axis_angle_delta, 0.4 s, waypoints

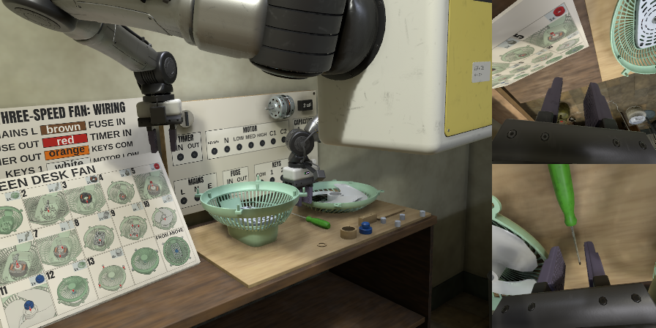R 514 -250 72, 0 0 -100, 7 100 0, 30. L 541 163 293, 0 -1 -100, -56 -83 0, 32. Base. Camera -314 591 431, 77 -60 -20, -62 -78 -6

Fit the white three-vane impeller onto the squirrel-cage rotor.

right position: 0.1 -1.3 1.6; rotation: 0.00 0.01 -1.00 8.0; gripper: 5.4
left position: 0.0 0.0 0.0
